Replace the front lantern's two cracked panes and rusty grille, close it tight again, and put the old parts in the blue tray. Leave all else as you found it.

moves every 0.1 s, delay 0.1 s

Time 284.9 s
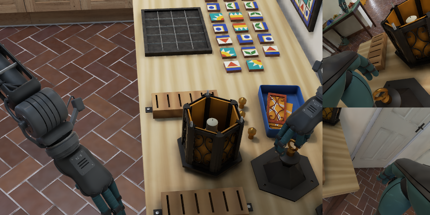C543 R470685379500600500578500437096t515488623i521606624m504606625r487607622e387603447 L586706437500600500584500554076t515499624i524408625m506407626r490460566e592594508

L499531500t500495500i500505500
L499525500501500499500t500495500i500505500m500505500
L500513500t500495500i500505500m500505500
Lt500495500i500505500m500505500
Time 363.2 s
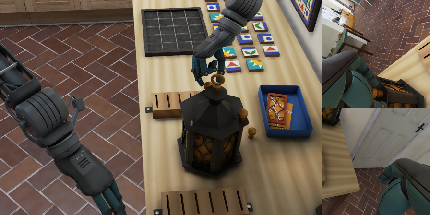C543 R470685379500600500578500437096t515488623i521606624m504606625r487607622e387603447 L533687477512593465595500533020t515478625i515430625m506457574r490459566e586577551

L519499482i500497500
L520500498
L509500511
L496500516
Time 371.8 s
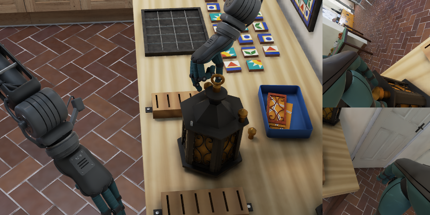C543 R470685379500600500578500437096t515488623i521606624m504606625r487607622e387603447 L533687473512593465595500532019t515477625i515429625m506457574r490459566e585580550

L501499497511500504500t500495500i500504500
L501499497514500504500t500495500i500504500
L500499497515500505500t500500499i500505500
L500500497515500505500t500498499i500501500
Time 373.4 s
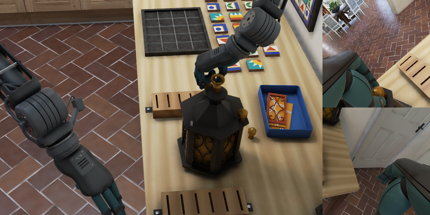C543 R470685379500600500578500437096t515488623i521606624m504606625r487607622e387603447 L533687473500600500599500488008t516470625i515436625m507456566r490459557e587591534

L499500500
Lm500499499r500499499
hold
hold
L499500500500512500500
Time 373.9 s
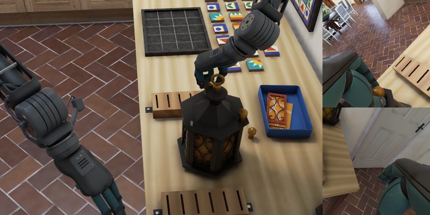C543 R470685379500600500578500437096t515488623i521606624m504606625r487607622e387603447 L533687473500600500598500481009t516470625i515436625m507455563r490457556e587592532

L499500500500523500500
L498500500500527500500
L499499500500526500500
L499499500500517500500
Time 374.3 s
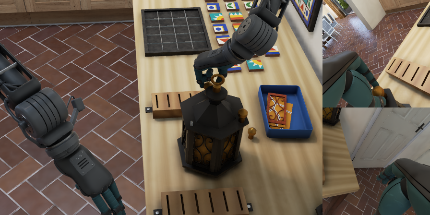C543 R470685379500600500578500437096t515488623i521606624m504606625r487607622e387603447 L533687473500600499590500456009t516470625i515436625m507455563r490457556e587595527

hold
hold
hold
L498500500t500487496i502512496
Lt499500500i500501500
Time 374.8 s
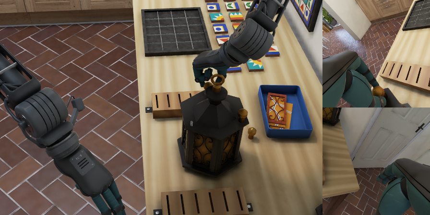C543 R470685379500600500578500437096t515488623i521606624m504606625r487607622e387603447 L533687473500600499582500443009t516470625i515436625m507455563r490457556e587596523

Lt500502500i500498500
L499500500500498500500t500503500i500496500
L500500500500485500500t499508499i500491500m500500502r500501502
L500500501500470500500i500494500m500500506r500501505
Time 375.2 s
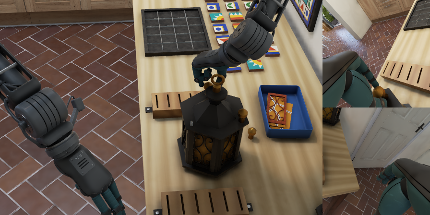C543 R470685379500600500578500437096t515488623i521606624m504606625r487607622e387603447 L533687473500600499584500446015t517474625i515433625m507455563r490457556e587596524

L501500501500458500500r500501506
L501500500500453500500t499501500m500500506r500501506
L501500500500455501500t499499500m500501505r500501505
L500500500499462501500m500501505r500501504
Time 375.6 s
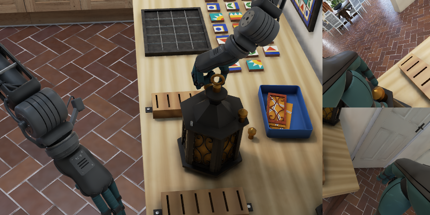C543 R470685379500600500578500437096t515488623i521606624m504606625r487607622e387603447 L533687473500600501599500513023t515480624i515428625m507456571r490459564e586589539

L500500500499478500500m499500502
L500500500499492500500m499500502
Lm500500501
hold
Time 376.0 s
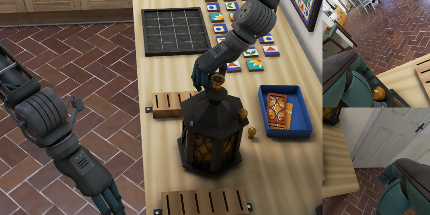C543 R470685379500600500578500437096t515488623i521606624m504606625r487607622e387603447 L533687473500600500594500533022t515479624i515428625m506456574r490460566e586586543

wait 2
L500500500501501500500t500496500i500504500
hold
Lt500496500i500504500
Lt500497500i500504500
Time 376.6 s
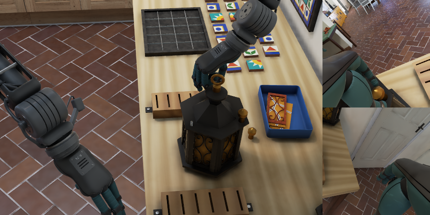C543 R470685379500600500578500437096t515488623i521606624m504606625r487607622e387603447 L533687473500600500595500532017t515476624i515431625m507457574r490460566e586587543

Lt500497500i500504500
Lt500497500i500504500
Lt500497500i500504500
Lt500501500i500501500
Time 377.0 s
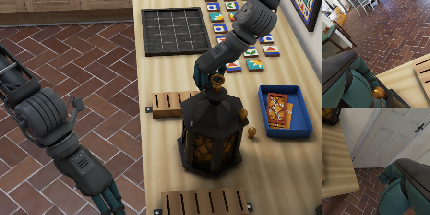C543 R470685379500600500578500437096t515488623i521606624m504606625r487607622e387603447 L533687473500600500595500532011t515473624i515436625m507457574r490460566e586587543

Lt500492498i501509497m500500499r500500499
Lt501482495i502517494m500500497r500500497
Lt502476492i504523491
L501500500500503500500m500500497r500500497
L500500500500515500500t502477492i504523491m500500497r500500497
L500500500500527500500m500500497
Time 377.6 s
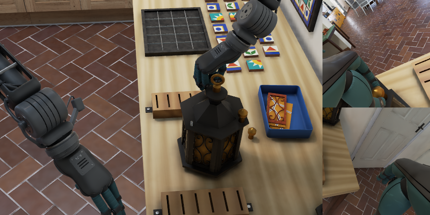C543 R470685379500600500578500437096t515488623i521606624m504606625r487607622e387603447 L533687473500600500597500523009t515471624i516437625m507456570r490460562e586588541

L500500500500534500500m500500497r500500497
L500500500500533500500
L500499500500520500500m500500497r500499497
L500499500500507499500
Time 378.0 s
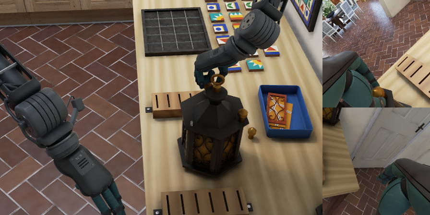C543 R470685379500600500578500437096t515488623i521606624m504606625r487607622e387603447 L533687473500600500598500481009t516471624i516437625m507456567r490459558e587592533

Lm500500497r500499498
hold
hold
Lt501477492m500499498r500499499
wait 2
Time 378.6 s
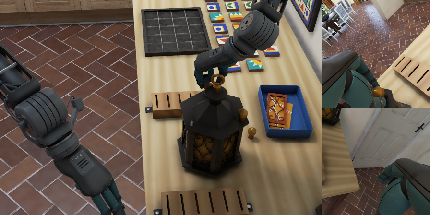C543 R470685379500600500578500437096t515488623i521606624m504606625r487607622e387603447 L533687473501600500598499480009t516471624i516437625m507456563r490458556e587592533

hold
L500499500500512500500
L500499500500524500500e503506480
L500499500501528500500
L500499500501526500500
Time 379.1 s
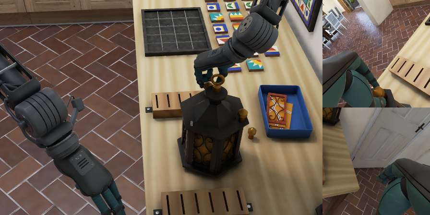C543 R470685379500600500578500437096t515488623i521606624m504606625r487607622e387603447 L533687473500600500591500459009t516471624i515437625m507455562r490457556e588595526

L500499500500516500500
L500499500500506500500
hold
hold
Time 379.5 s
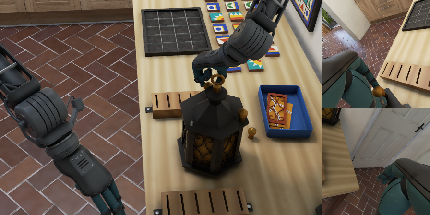C543 R470685379500600500578500437096t515488623i521606624m504606625r487607622e387603447 L533687473500600500582500442009t518471624i515437625m507455562r490457556e587596523

Lt499482494i503517494
L500500501t499494499i501506499
Lt500501500i500499500
L500499500500498500500t500503500i500497500
L500499500500485500500t500505500i500495500
L500500500500469500500t499507500i500492500m500501505r500502504
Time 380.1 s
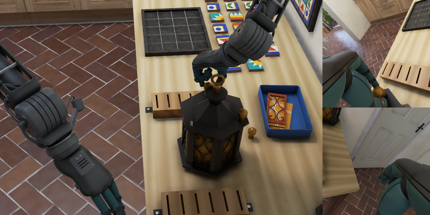C543 R470685379500600500578500437096t515488623i521606624m504606625r487607622e387603447 L533687473500600500582500443013t518473624i515435625m507455562r490457556e587596523

L501500501500458500500t498505500i500494500m500501506r500501505
L500500500500453500500i500497500m500500506r500500507
L500500500500455500500m499500506r500501506
L500500501498462500500t499500500m499500506r500501505
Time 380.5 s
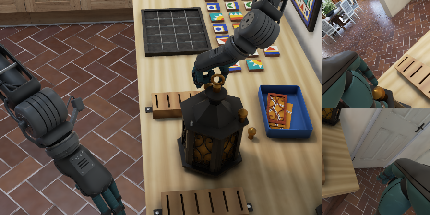C543 R470685379500600500578500437096t515488623i521606624m504606625r487607622e387603447 L533687473500600501600500496022t516479624i515428625m507456568r490459561e587590535

L500500501495478500500
L500500502492493498500m500500502
L500500501488499496500
L499500503486500495500
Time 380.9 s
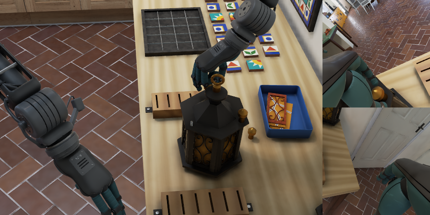C543 R470685379500600500578500437096t515488623i521606624m504606625r487607622e387603447 L533687473503600493595499532022t515479624i515428625m506457574r490460566e586584545

L499500504485500495500
L499500503485500495500
L499500502487500496500
L499501502490500497500
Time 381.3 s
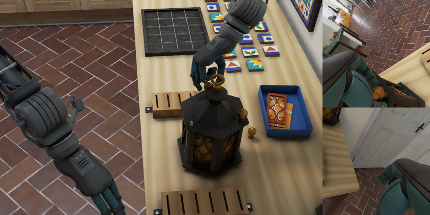C543 R470685379500600500578500437096t515488623i521606624m504606625r487607622e387603447 L533687474510595472595499532022t515479624i515428625m506457574r490460566e585580550

L500501501494501498500
hold
L500500499500500500500
L500500500
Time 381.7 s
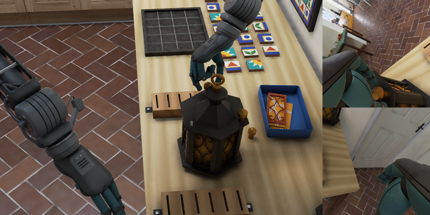C543 R470685379500600500578500437096t515488623i521606624m504606625r487607622e387603447 L533687473512593464595500531022t515479624i515428625m506457574r490460566e585580550

hold
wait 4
L500501500
hold
hold
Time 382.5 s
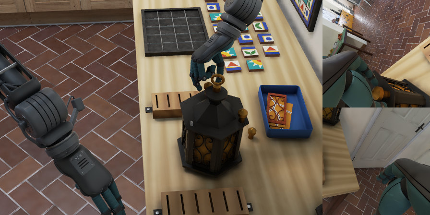C543 R470685379500600500578500437096t515488623i521606624m504606625r487607622e387603447 L533687474512593465595500532022t515479624i515428625m506457574r490460566e585580550

hold
L503500493
L507499487
L515499491
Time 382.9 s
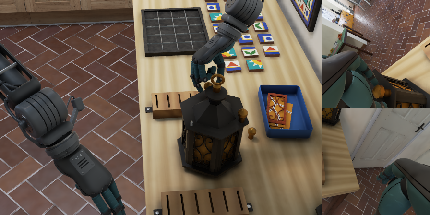C543 R470685379500600500578500437096t515488623i521606624m504606625r487607622e387603447 L534687471512593465595500532022t515479624i515428625m506457574r490460566e585581549

L518500501
L509500510
L495500515
L492501522
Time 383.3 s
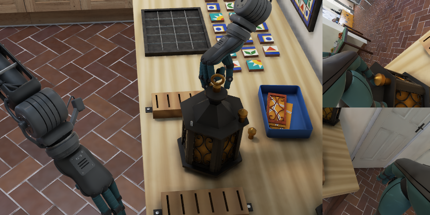C543 R470685379500600500578500437096t515488623i521606624m504606625r487607622e387603447 L538687472512593464595500532024t515479624i514424626m506457574r490460566e587578549

L494501526i501505500
L491500513
L485500494i501509499
L491500479i501504499
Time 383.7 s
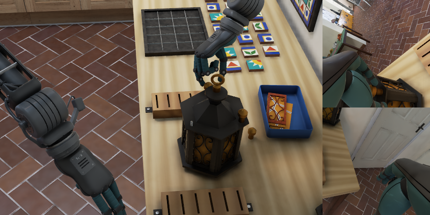C543 R470685379500600500578500437096t515488623i521606624m504606625r487607622e387603447 L534687478512593465595500532022t515479624i515428626m506457574r490460566e587576551

L506500474i500499500
L518500483
L518500498
L508500510
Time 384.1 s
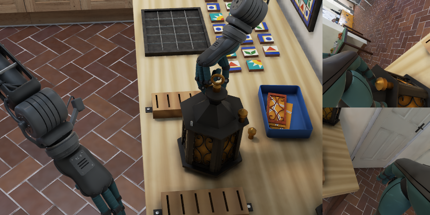C543 R470685379500600500578500437096t515488623i521606624m504606625r487607622e387603447 L537687470512593465595500532022t515479624i515428625m506457574r490460566e586580548

L496500515
L492500521
L494501526i501505499
L491501514i502510499
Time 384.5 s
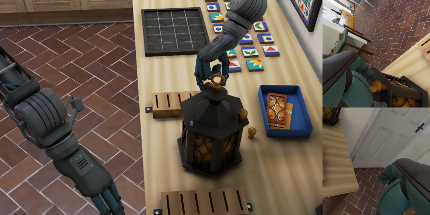C543 R469685379500600500578500437096t515488623i521606624m504606625r487607622e387603447 L536687478512593465595500532025t515479624i514422626m506457574r490460566e587576550

L485500496i501509499
L487500486i500503500
L498500485i500499500
L503500489
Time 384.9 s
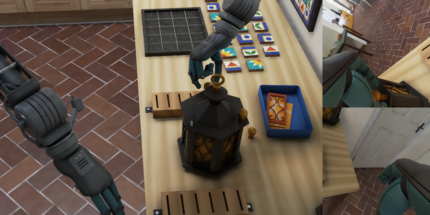C543 R469685379500600500578500437096t515488623i521606624m504606625r487607622e387603447 L532688475512593465595500532021t515479624i515430625m506457574r490460566e585579551

hold
hold
hold
hold
L500500500504500501500t500495500i500503500
